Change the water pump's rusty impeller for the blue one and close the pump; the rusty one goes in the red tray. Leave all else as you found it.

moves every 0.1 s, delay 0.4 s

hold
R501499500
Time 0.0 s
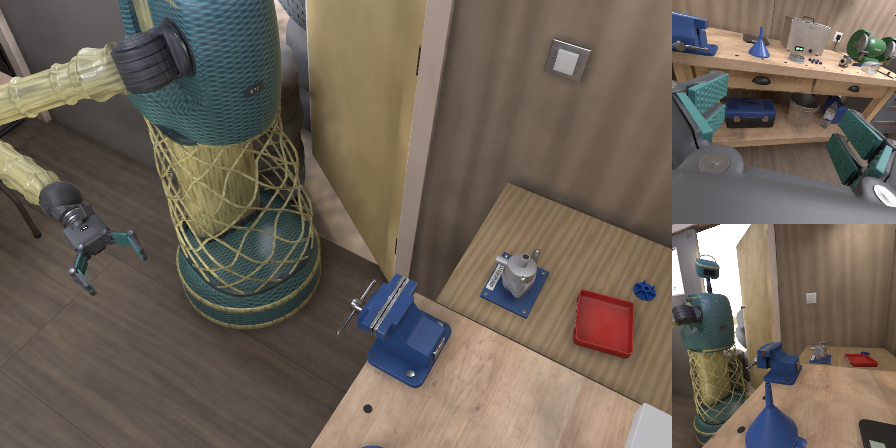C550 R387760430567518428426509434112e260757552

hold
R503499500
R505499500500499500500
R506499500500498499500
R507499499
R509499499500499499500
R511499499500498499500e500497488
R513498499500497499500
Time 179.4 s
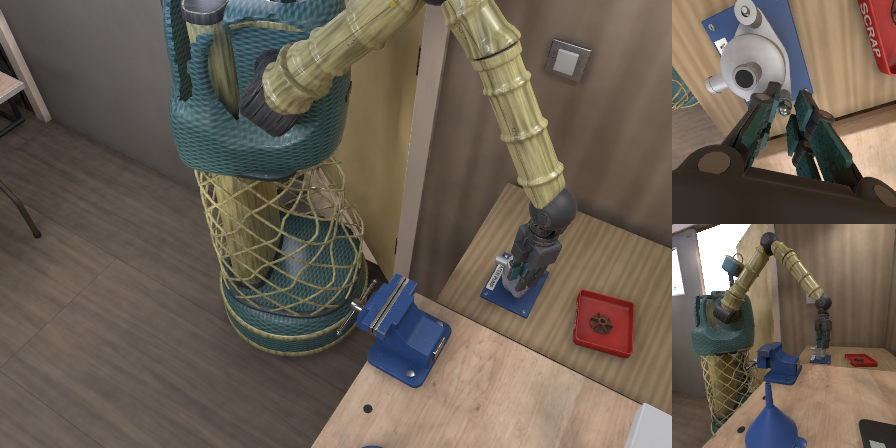C550 R606773437500600500554500416019e543624485

R500500500501445500500
R500499500500445500500
R500499501500445500500e475510460
R500500501500444500500
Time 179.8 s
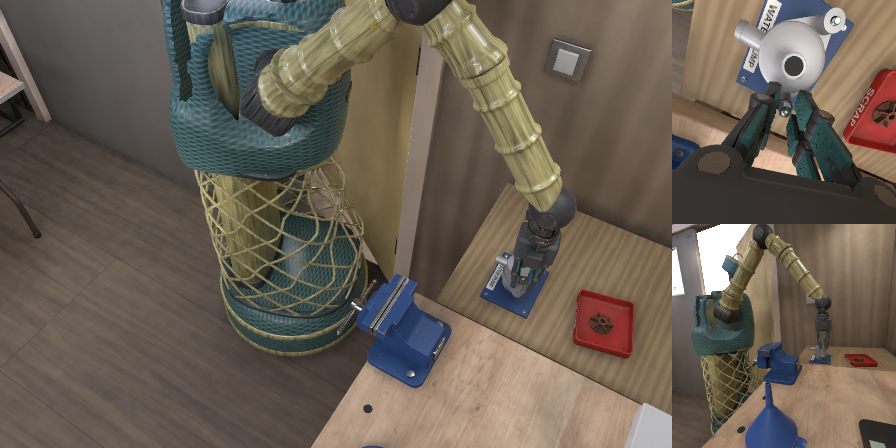C550 R606773437500600500599500484019e533624469

R500500500500444499500
R500500500500445499500
R500500501500445500500e477521462
R500500501500445500500
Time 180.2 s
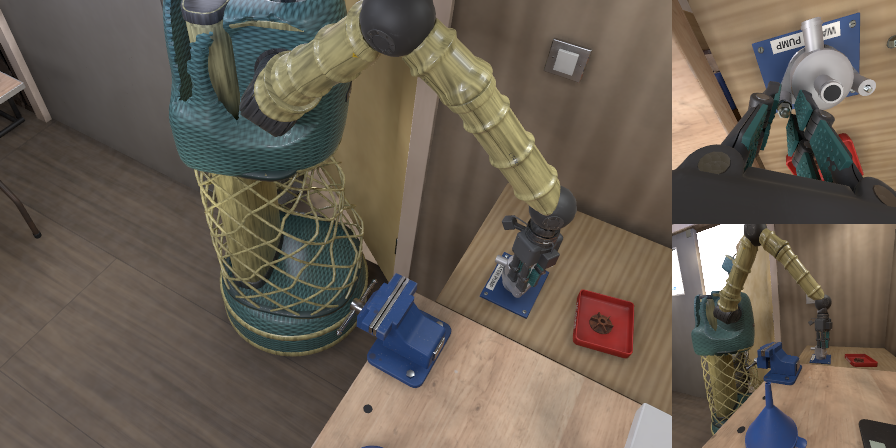C550 R606773437500600500578500563019e523629452

R500500500500444500500
R500500500500444500500e481525468
R500500501500444499500
R500500501500445499500
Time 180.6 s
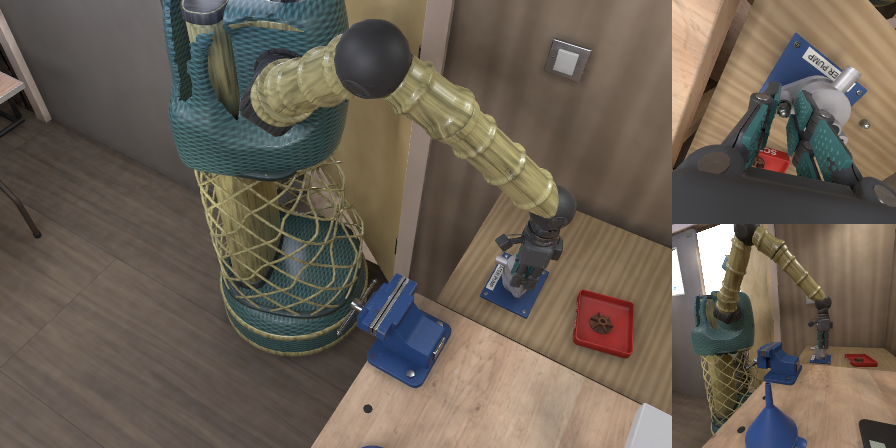C550 R605773437500600500506500600019e514637436

R500500501500445500500e486525476
R500500501499445500500
R500500500500445499500
R500499501500445499500e489523482
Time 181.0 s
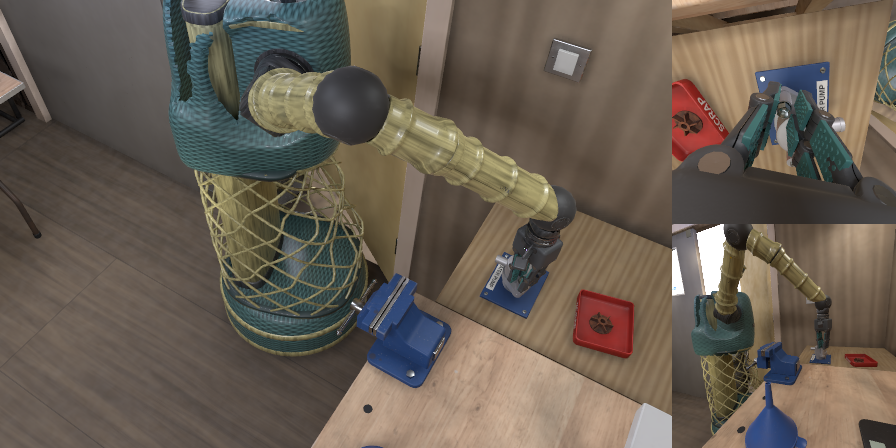C550 R605773437500600500430500571019e506648424

R500499501500446500500
R500500501499447500500e493520486
R500500501499447499500
R500500501500447499500
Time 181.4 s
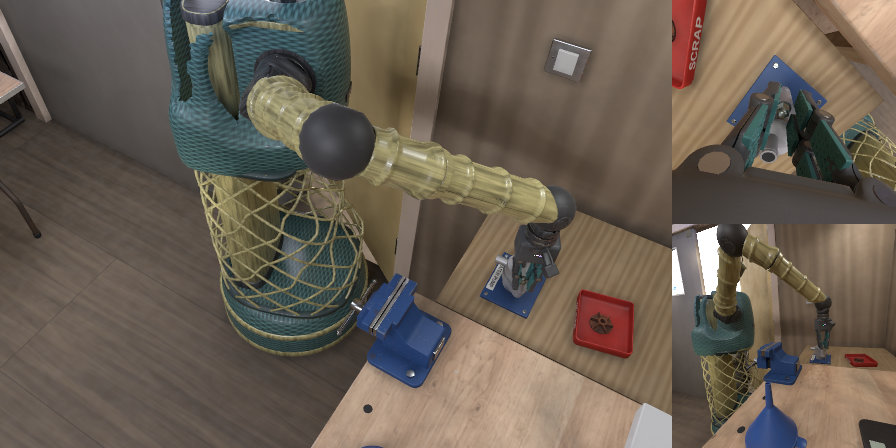C550 R605773437500600500401500487019e501658415

R500500501500448500500e495517491
R500500501500463500500
R500499500500484500500
hold
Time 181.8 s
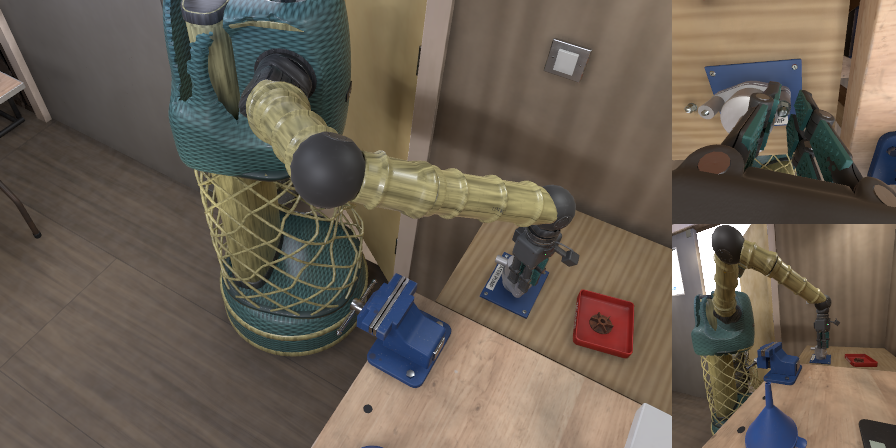C550 R605773437500600500432500426019e499665410

hold
R500500501500500500500
R500500501
R500500501500500500481
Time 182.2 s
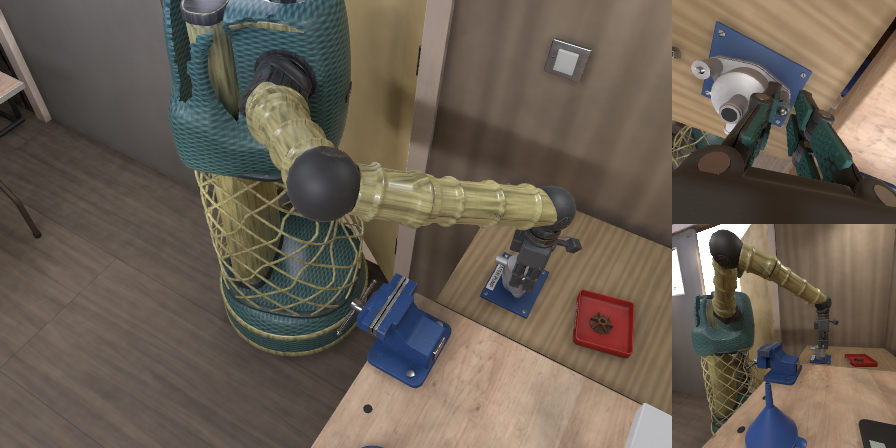C550 R605773436500600500461500408019e497669409

hold
hold
hold
R499499500500507500500
R499499500500526500500
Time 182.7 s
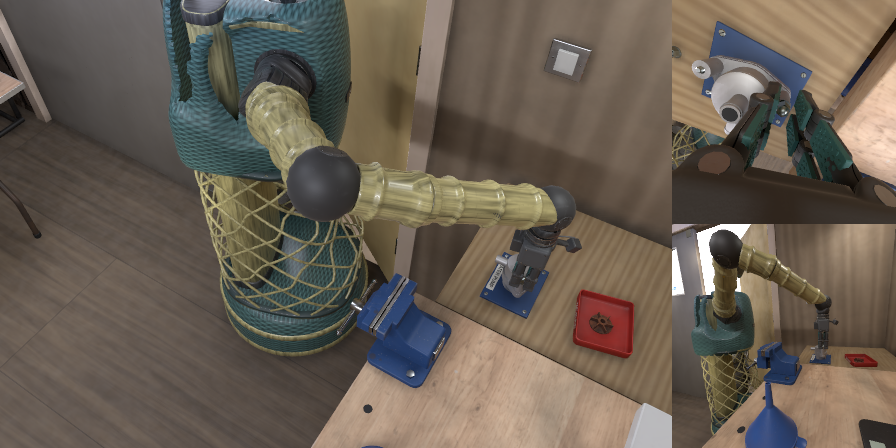C550 R605773437500600501461500408015e498669409

R499499500500544500500e504487507
R499499500500552501500
R499499500500554501500e507483511
R499499500500555501500
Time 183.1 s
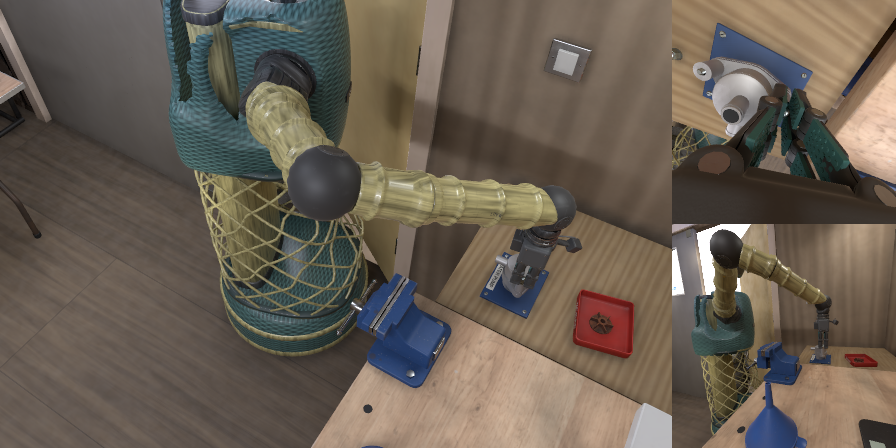C550 R606773437500600501453501412006e498667410

R499499500500554501500e508481513
R499499500500555501500
R499499500501556501500
R499499500501556501500e511477520
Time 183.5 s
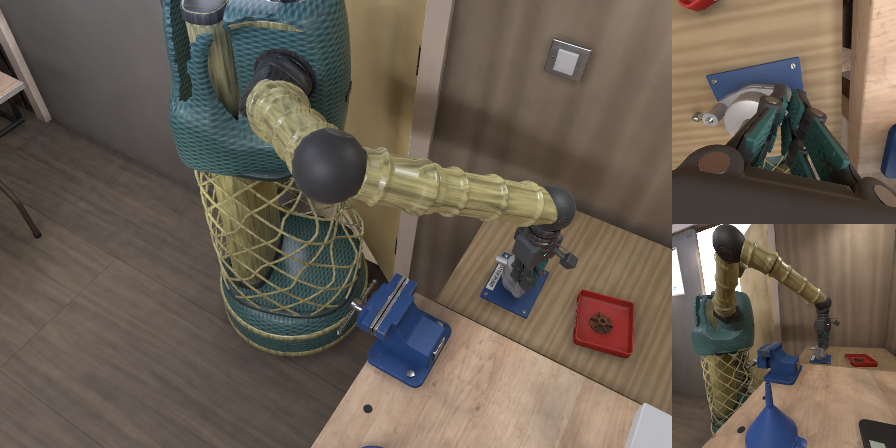C550 R606773437500600500405500469006e501660414

R499499500500557501500e512477521
R499499500500557501500
R499500500500557501500
R499499501500557501500e518476529
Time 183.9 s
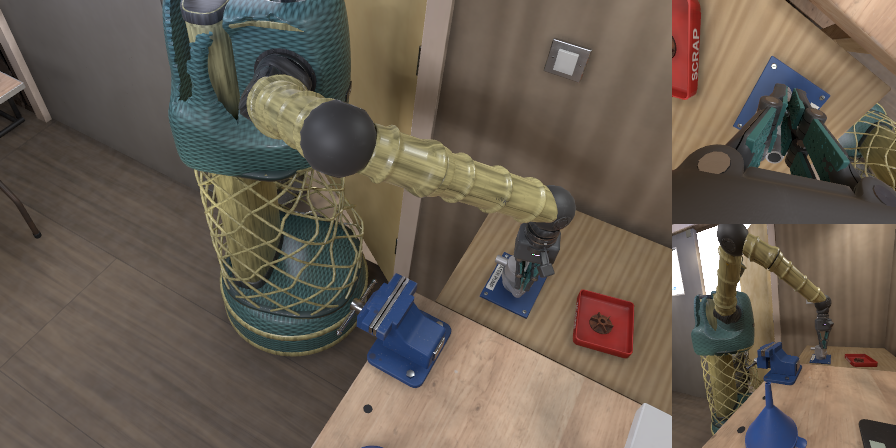C550 R606773437501600501412500548006e505650421

R499499501500556501500
R499499500501556501500
R499499501501557501500
R499499501500556501500e523481537
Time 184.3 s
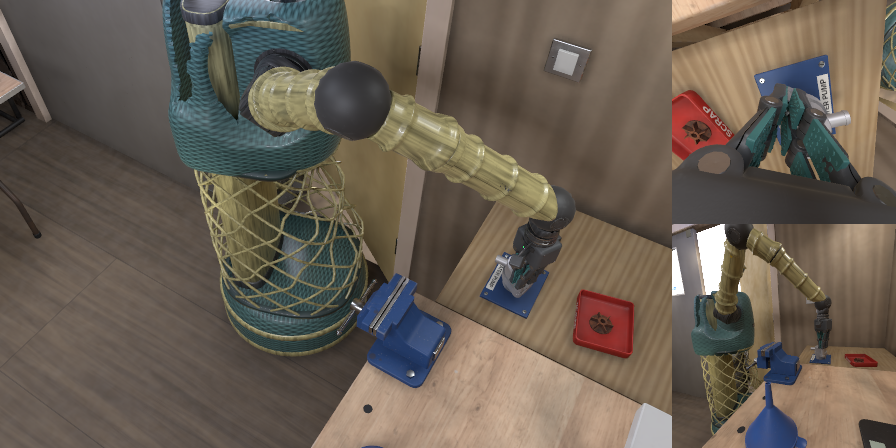C550 R606773437501600500477500597006e511640432

R499499501500556502500
R499499501500556502500
R499499501500557501500e525487540
R499499501500557501500
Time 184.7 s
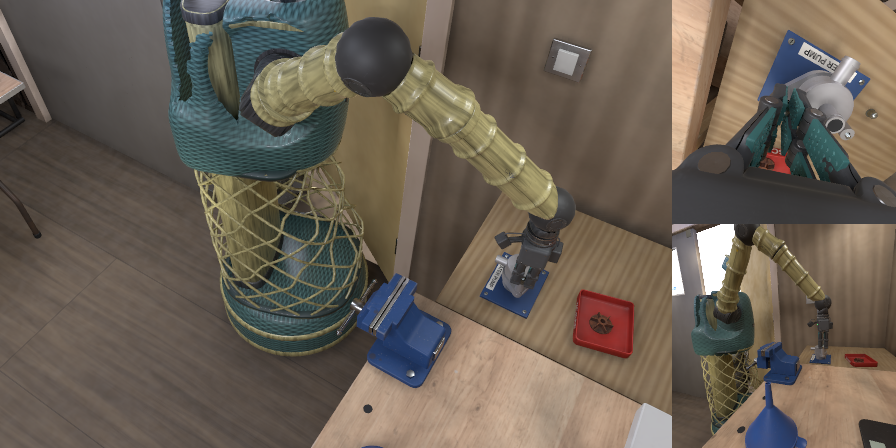C550 R606773437501600500565499576006e520631447

R499499501500556501500
R499499501500556502500e525495539
R499499501500556502500
R499499501500556501500
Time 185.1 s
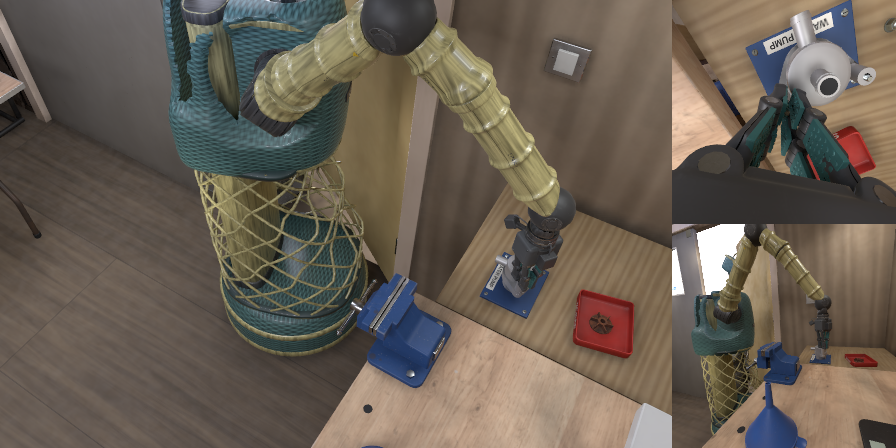C550 R606773437501600500599499512006e530625463

R499499501500556501500
R499499501500557501500e525504540
R499499501500555501500
R500499500500483500500
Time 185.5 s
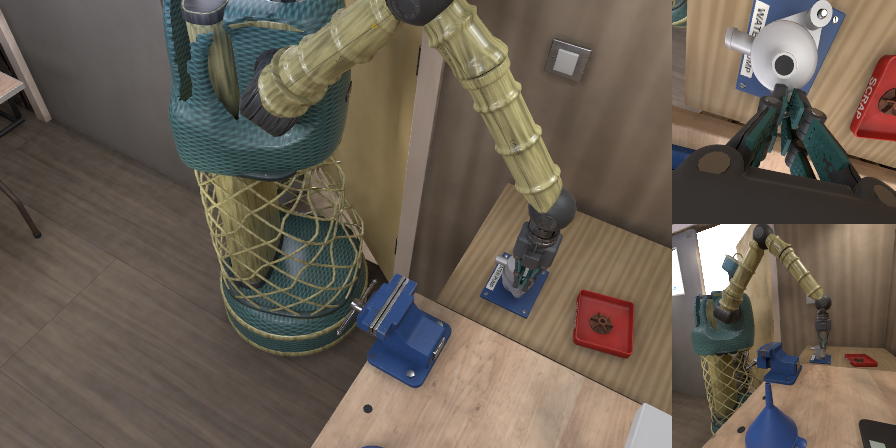C550 R606773437501600500569500428006e540624479

hold
R499500500
hold
hold
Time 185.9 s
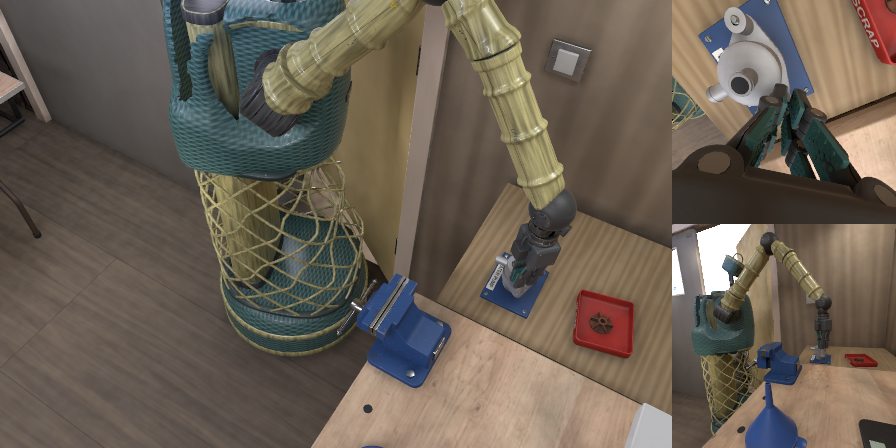C550 R606773437500600500516500401006e546625489

R500500501500498500518
hold
hold
R500497500500497500500
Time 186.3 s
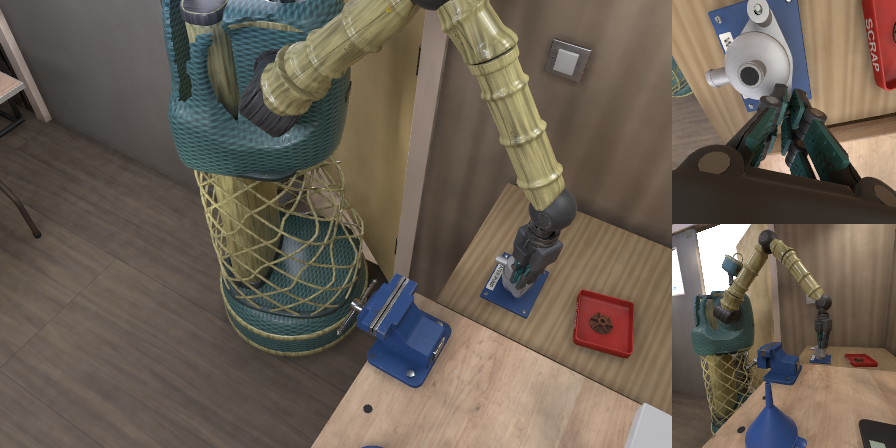C550 R606773437500600501547501412006e544624485

R500486500500486500500
R500473500500474499500
R499460501500462499500e463480484
R499454502500455500500e457480479
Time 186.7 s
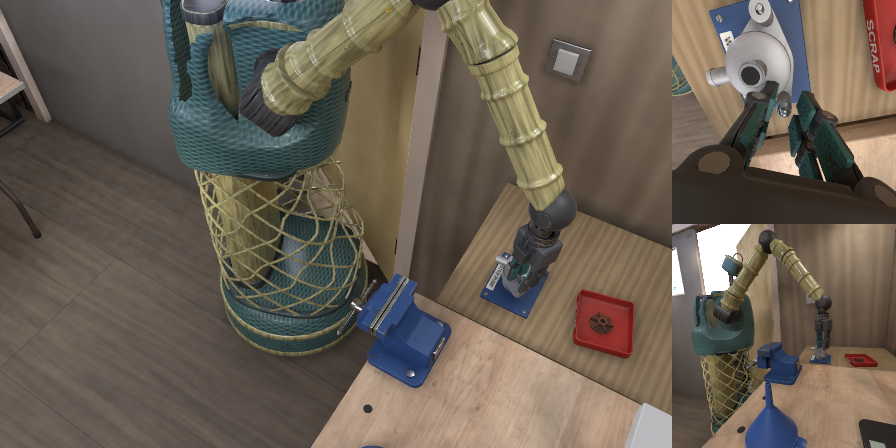C550 R606773437500600501548501412024e544624485

R501451502499451500500e455483477
R502452503499451500500
R503458506500456500500
R504466509500463500500
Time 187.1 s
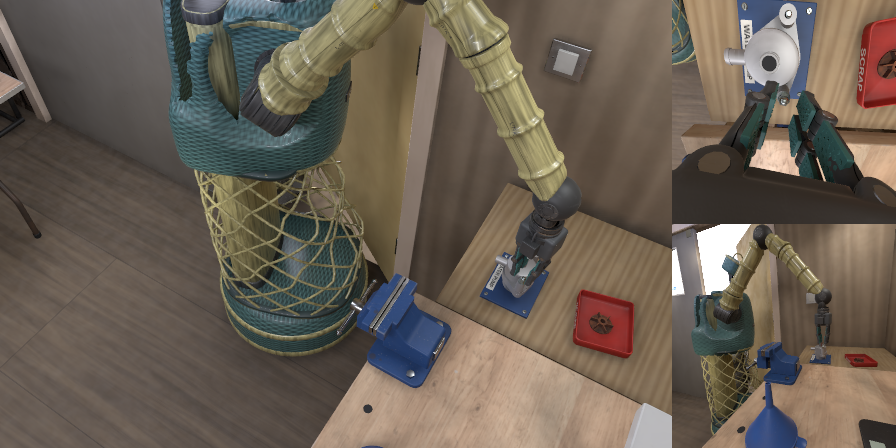C550 R606760437501600501581500441024e529616479

R506481512500472500500
R507496516500477500500e494504488
R511508525500471500500e502509485
R514515533500462500500e507512482
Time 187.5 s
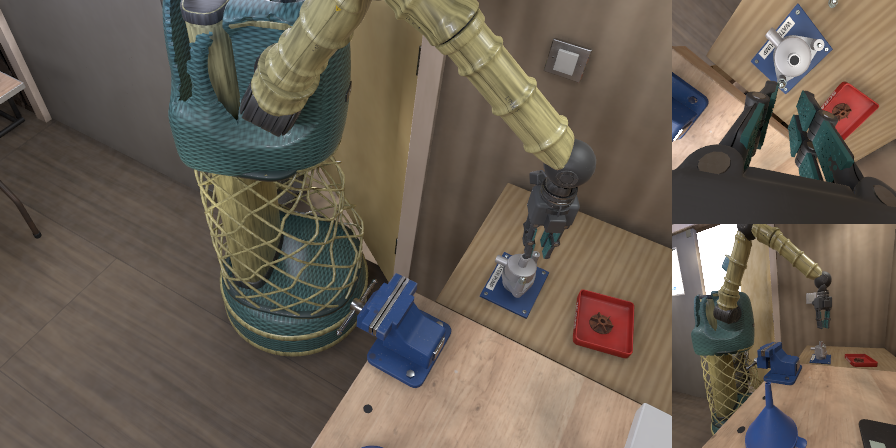C550 R607741439501600500600499506024e513612471

R517518539500455500500e511515481
R518518541500452500500e514518480
R517518541500452500500e516519482
R516517539500454500500e517520483
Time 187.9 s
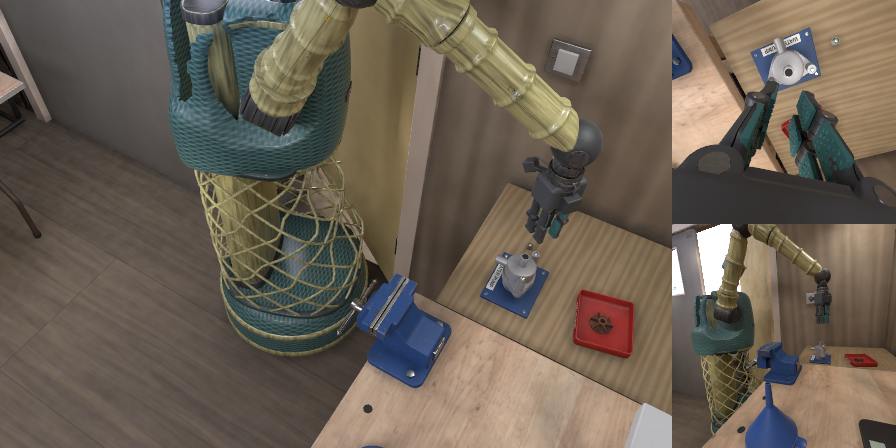C550 R611741450500600500584500555024e513615465

R513515532500462499500e515518487
R510515523501469499500
R506523516501467500500
R504535512500461500500
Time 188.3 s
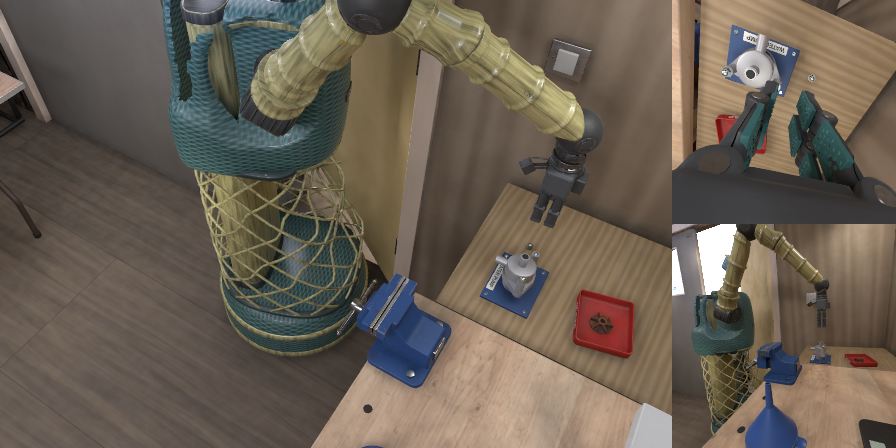C550 R618748465500600500535500594024e520623458

R504544508500456499500e519534474
R503547505500452499500e518539471
R501548503500451500500e517540473
R500546502500453500500e516538477
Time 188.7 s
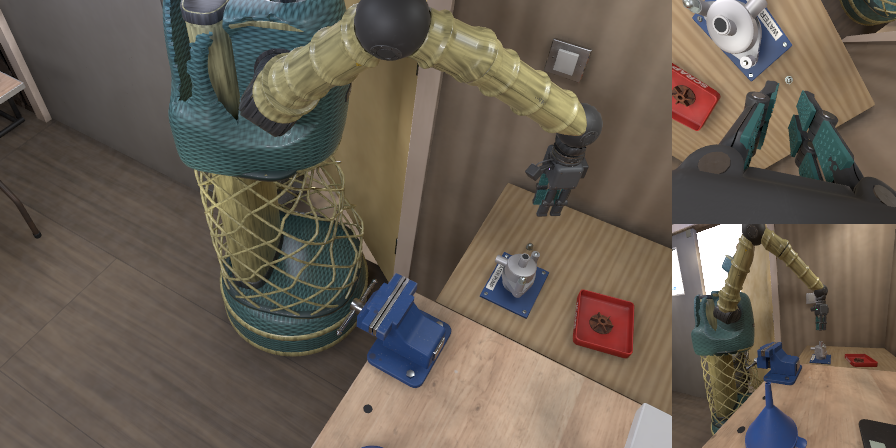C550 R622759475500600500474500597024e527631452

R500536501500463499500e511530482
R499525501500474499500
R499513501500486500500
hold
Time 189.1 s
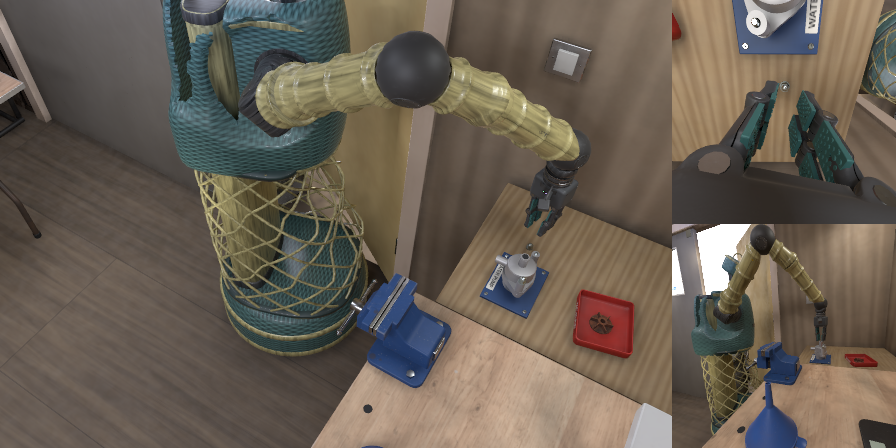C550 R623778476499600500422500563024e535648441

hold
hold
hold
hold
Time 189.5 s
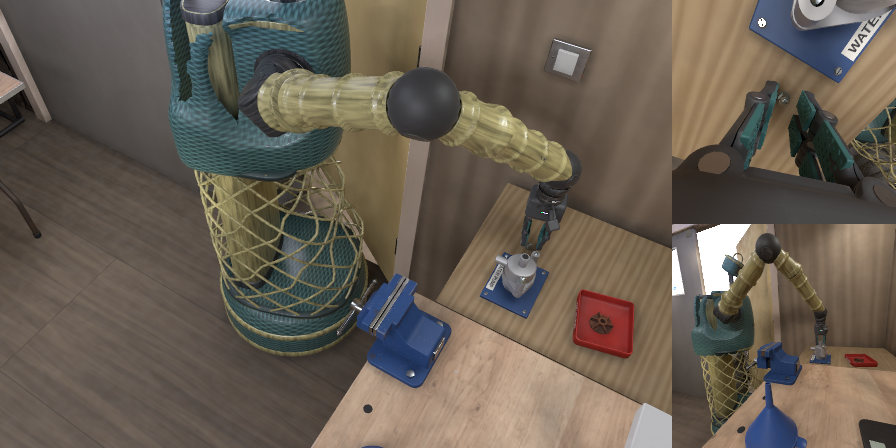C550 R623787476500600500406500534024e537654438

hold
R500499501
hold
hold
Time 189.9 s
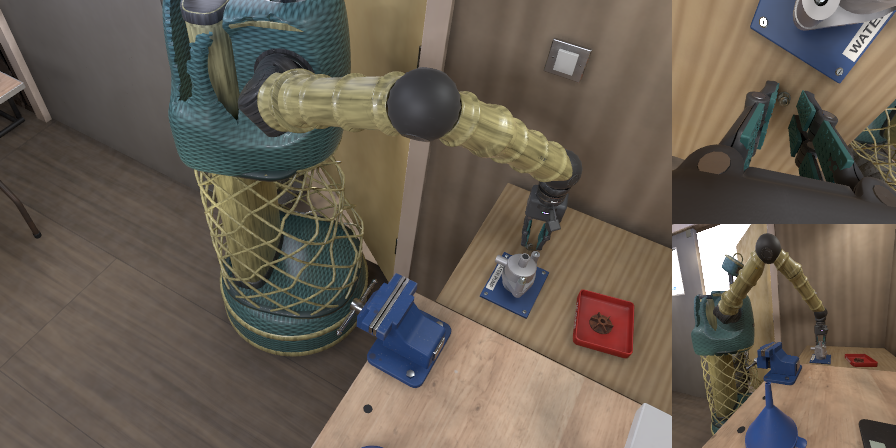C550 R623787476500600500406500534024e537654438

hold
R500507500
R499515500
R499516500
R500512500
R500506501
